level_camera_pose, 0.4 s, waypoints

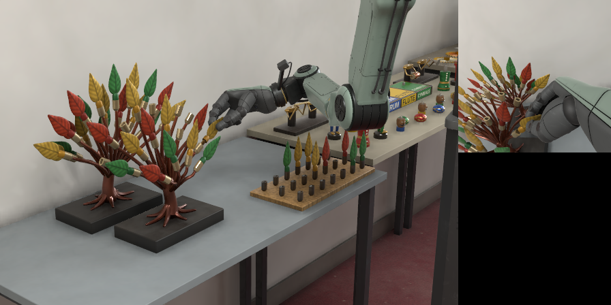R -33 559 1832, -60 47 -65, -74 -2 67, 0, tips 20 45 148, 31 64 150, 8 65 149, -14 51 68. Camera 780, 0 33 94, 100 1 0
R492640708440547435426498567000t500500500i500500500m500500500r500500500

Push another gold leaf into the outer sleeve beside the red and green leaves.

R490641706440547435426498567000t501509497i499495498m500497499
